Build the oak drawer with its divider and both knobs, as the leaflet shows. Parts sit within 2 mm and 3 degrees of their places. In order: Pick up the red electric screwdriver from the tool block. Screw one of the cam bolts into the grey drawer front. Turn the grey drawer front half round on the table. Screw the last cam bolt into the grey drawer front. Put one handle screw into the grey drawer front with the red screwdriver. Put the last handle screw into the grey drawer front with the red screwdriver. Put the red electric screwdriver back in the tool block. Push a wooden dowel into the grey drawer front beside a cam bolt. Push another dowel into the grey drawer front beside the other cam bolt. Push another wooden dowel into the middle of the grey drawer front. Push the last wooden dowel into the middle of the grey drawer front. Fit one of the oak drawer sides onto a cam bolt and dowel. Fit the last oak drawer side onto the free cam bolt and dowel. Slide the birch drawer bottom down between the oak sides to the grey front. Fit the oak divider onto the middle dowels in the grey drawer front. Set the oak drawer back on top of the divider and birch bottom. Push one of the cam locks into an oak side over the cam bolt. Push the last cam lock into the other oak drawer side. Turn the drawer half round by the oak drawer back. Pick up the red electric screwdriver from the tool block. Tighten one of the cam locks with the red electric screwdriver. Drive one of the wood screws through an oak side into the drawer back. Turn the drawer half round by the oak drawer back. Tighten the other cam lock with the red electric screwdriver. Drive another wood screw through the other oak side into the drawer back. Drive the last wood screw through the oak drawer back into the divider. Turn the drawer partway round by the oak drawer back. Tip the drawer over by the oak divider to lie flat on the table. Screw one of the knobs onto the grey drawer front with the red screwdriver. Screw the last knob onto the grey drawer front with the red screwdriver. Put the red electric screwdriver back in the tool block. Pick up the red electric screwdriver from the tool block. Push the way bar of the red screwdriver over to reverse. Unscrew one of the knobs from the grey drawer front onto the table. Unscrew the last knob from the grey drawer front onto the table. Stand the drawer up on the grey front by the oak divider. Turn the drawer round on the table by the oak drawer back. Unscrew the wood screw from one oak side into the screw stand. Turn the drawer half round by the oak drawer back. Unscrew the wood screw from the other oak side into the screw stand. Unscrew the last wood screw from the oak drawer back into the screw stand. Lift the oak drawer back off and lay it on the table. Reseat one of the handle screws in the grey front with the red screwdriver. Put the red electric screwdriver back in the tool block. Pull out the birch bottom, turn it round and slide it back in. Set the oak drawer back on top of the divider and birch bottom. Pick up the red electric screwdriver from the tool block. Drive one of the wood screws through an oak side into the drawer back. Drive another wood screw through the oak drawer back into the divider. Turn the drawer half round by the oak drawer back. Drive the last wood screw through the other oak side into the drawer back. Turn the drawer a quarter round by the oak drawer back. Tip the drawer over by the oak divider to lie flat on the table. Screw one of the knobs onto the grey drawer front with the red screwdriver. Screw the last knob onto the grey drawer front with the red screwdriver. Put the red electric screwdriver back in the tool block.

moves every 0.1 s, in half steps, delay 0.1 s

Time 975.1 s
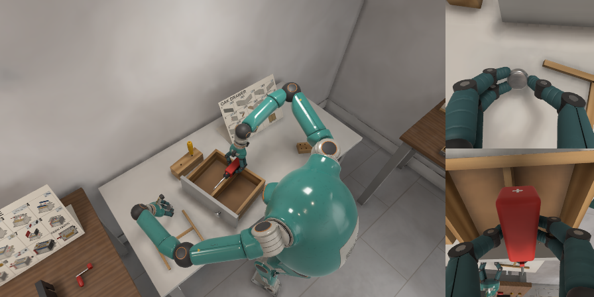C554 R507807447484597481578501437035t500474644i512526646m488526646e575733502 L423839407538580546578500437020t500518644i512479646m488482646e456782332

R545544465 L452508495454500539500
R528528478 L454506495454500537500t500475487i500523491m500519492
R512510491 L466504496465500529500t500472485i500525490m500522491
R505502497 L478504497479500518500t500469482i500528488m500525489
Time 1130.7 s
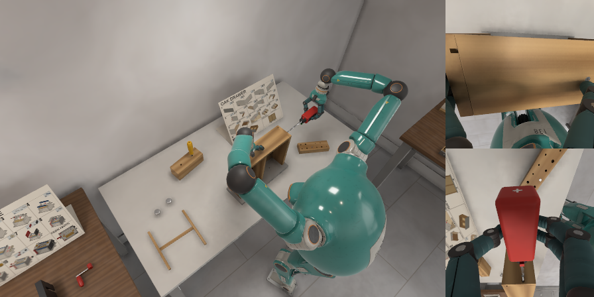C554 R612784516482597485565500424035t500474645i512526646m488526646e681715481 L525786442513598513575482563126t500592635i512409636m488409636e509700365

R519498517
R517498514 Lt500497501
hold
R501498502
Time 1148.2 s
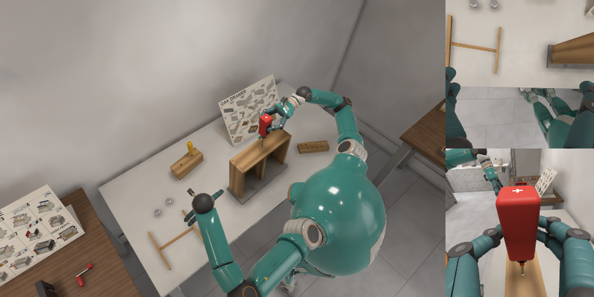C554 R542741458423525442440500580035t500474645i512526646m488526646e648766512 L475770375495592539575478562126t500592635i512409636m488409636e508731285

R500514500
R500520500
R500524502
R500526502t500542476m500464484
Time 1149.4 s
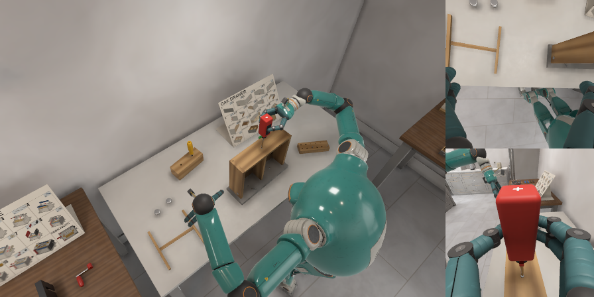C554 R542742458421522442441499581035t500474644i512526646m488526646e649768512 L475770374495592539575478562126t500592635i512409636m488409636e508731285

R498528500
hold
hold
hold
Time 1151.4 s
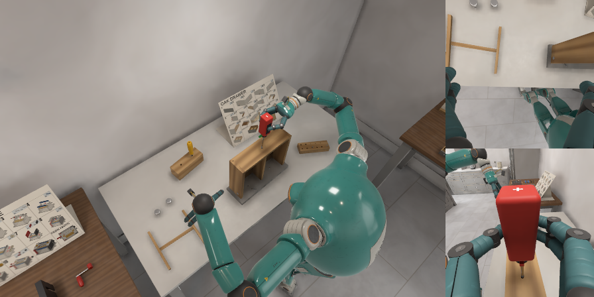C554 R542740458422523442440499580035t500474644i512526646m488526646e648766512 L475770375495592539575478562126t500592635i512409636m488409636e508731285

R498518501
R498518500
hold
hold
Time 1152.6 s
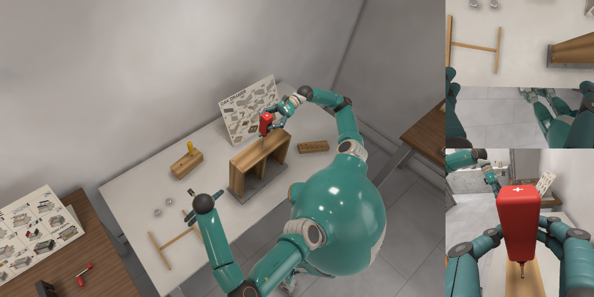C554 R542739458422523442440499580035t500474644i512526646m488526646e648766512 L475770375495592539575478562126t500592635i512409636m488409636e508731285

R498520500
R498520500
R498518501
hold
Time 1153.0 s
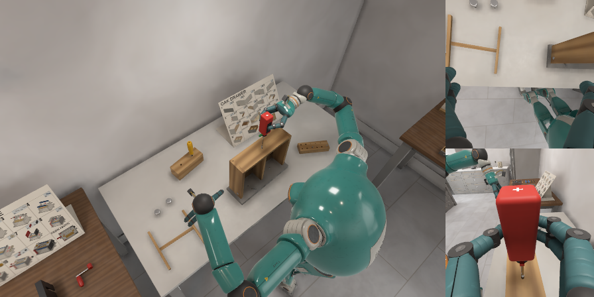C554 R542738458422523442440499580035t500474644i512526646m488526646e648766512 L475770375495592539575478562126t500592635i512409636m488409636e508731285

hold
R498518500
hold
hold
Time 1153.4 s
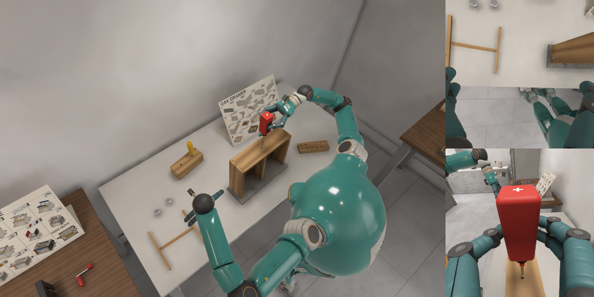C554 R542738458422523442440499580035t500474644i512526646m488526646e647765512 L475770375495592539575478562126t500592635i512409636m488409636e508731285

R498518500
hold
hold
hold
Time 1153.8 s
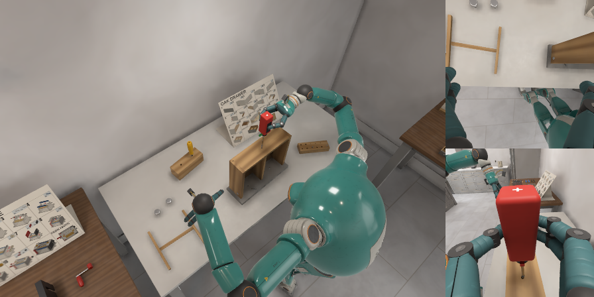C554 R542738458422524442440499580035t500474644i512526646m488526646e647765512 L475770375495592539575478562126t500592635i512409636m488409636e508731285

hold
hold
hold
hold
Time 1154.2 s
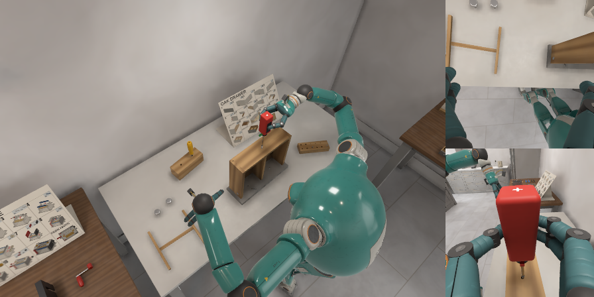C554 R542738458422524442440499580035t500474644i512526646m488526646e647765512 L475770375495592539575478562126t500592635i512409636m488409636e508731285

R498518500
hold
hold
hold
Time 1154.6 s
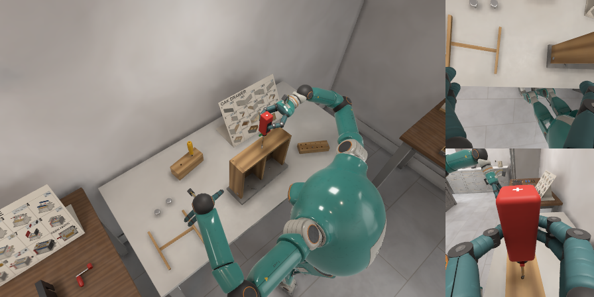C554 R542738458422524442440499580035t500474644i512526646m488526646e647765512 L475770375495592539575478562126t500592635i512409636m488409636e508731285

hold
hold
hold
hold
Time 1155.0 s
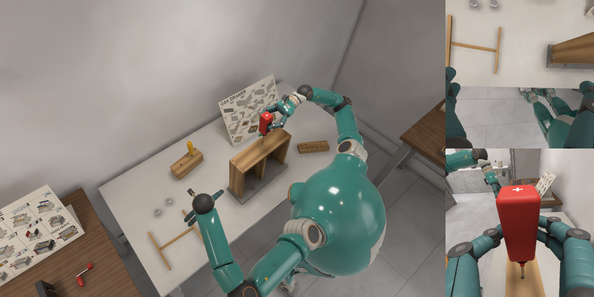C554 R542738458422524442440499580035t500474644i512526646m488526646e647765512 L475770375495592539575478562126t500592635i512409636m488409636e508731285

hold
hold
hold
hold
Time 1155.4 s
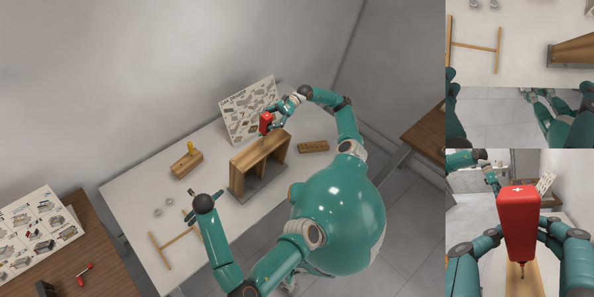C554 R542738458422524442440499580035t500474644i512526646m488526646e647765512 L475770375495592539575478562126t500592635i512409636m488409636e508731285

hold
hold
hold
hold
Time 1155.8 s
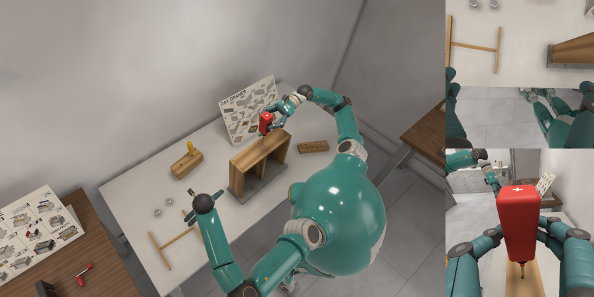C554 R542738458422524442440499580035t500474644i512526646m488526646e647765512 L475770375495592539575478562126t500592635i512409636m488409636e508731285

hold
hold
hold
hold
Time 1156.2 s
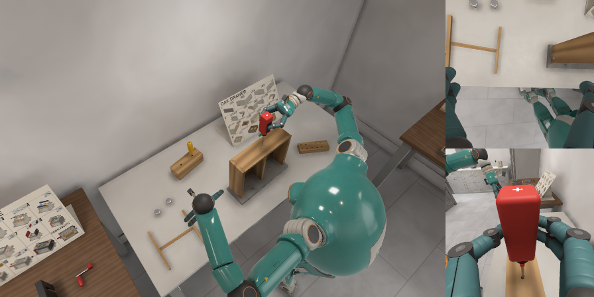C554 R542738458422524442440499580035t500474644i512526646m488526646e647765512 L475770375495592539575478562126t500592635i512409636m488409636e508731285

hold
hold
hold
hold
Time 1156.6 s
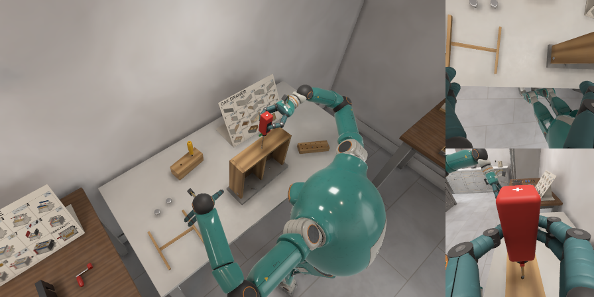C554 R542738458422524442440499580035t500474644i512526646m488526646e647765512 L475770375495592539575478562126t500592635i512409636m488409636e508731285

hold
hold
hold
hold
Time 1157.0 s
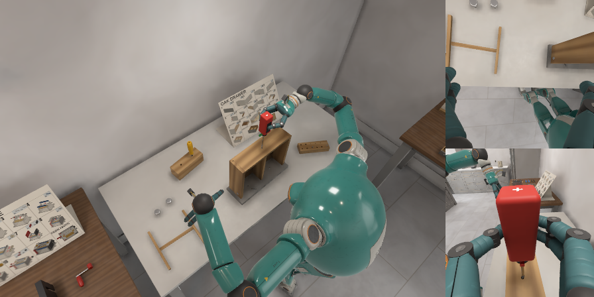C554 R542738458422524442440499580035t500474644i512526646m488526646e647765512 L475770375495592539575478562126t500592635i512409636m488409636e508731285

hold
hold
hold
R500516500
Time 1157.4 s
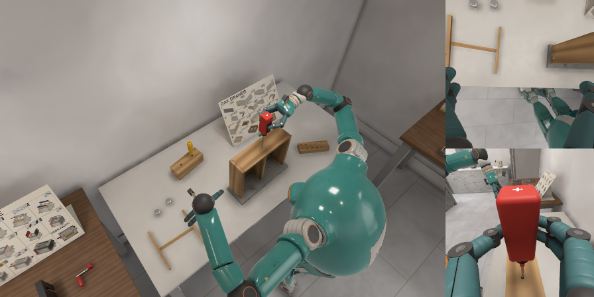C554 R542738458422524442440499580035t500474644i512526646m488526646e647765512 L475770375495592539575478562126t500592635i512409636m488409636e508731285

R500512500
R498508500
R498506500
R500502500
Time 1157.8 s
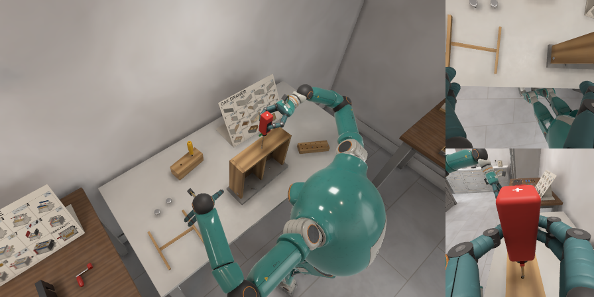C554 R542738458422524442440499580035t500474644i512526646m488526646e647765512 L475770375495592539575478562126t500592635i512409636m488409636e508731285

R500500500
R500496500
R500492500
R500490500
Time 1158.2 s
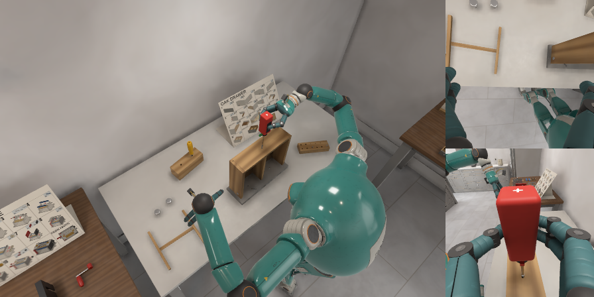C554 R542738458423525442440500580035t500474644i512526646m488526646e646764512 L475770375495592539575478562126t500592635i512409636m488409636e508731285

R500490500
R500486500
R500480500
R500478500
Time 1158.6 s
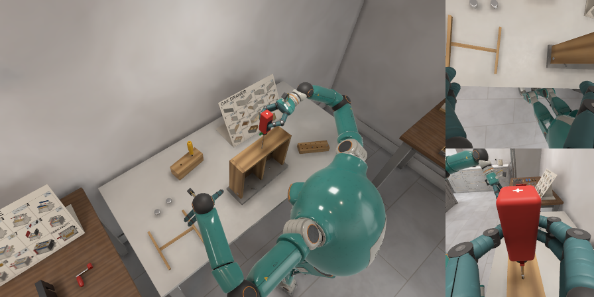C554 R542735458423525442440500580035t500474644i512526646m488526646e645763512 L475770375495592539575478562126t500592635i512409636m488409636e508731285

R498478500
R498474500
R500470500
R500480500
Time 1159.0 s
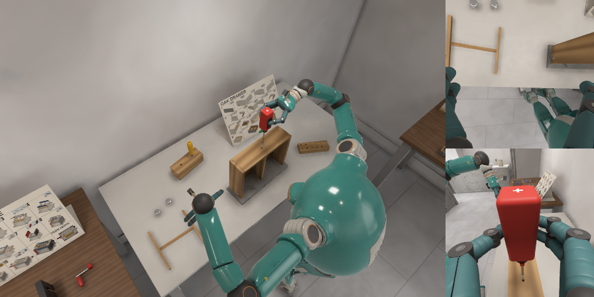C554 R542731458423525442440500580035t500474644i512526646m488526646e643760513 L475770375495592539575478562126t500592635i512409636m488409636e508731285

hold
hold
hold
R503488503
R509474506
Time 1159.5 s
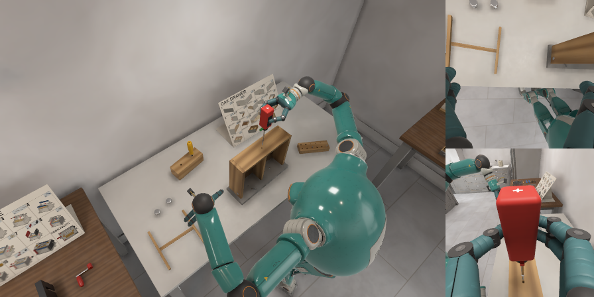C554 R542727458423525442440500580035t500474644i512526646m488526646e642759513 L475770375495592539575478562126t500592635i512409636m488409636e508731285

R528464519500506500500
R550464532500510500500
R575472548500514500500
R587486557500516500500
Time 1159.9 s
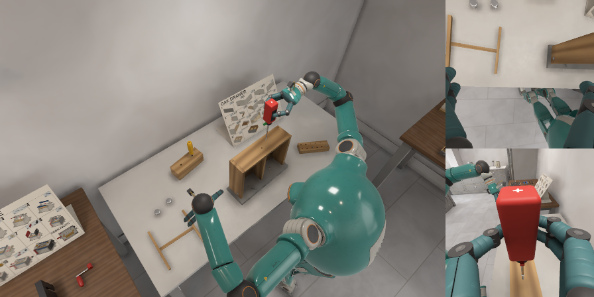C554 R546722461421525444442500581035t500474644i512526646m488526646e648756512 L474770375495592539575478562126t500592635i512409636m488409636e508731285

R591502558500516500500e574544480
R588512555500516500500e549574485
R587526559500518500500
R589538560500518500500
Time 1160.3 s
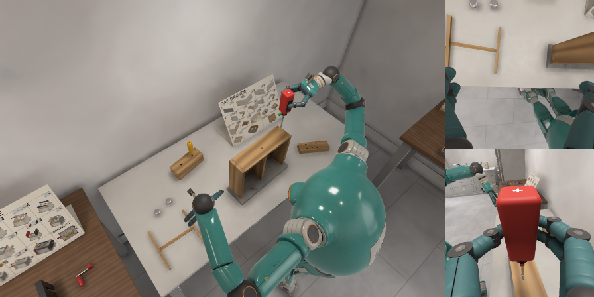C554 R567720474415525454453500588035t500474644i512526646m488526646e663764508 L475770375495592539575478562126t500592635i512409636m488409636e508731285

R591556558500516498500
R588566555500514500500
R580576552500514500500
R573582548500514498500
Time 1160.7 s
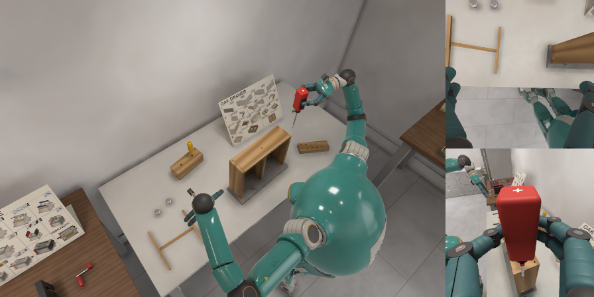C554 R586731487410524465464499593035t500474644i512526646m488526646e670785502 L475770375495592539575478562126t500592635i512409636m488409636e508731285

R570588545500514498500
R568594543500512498500
R566598542499510498500
R565598540498510500500
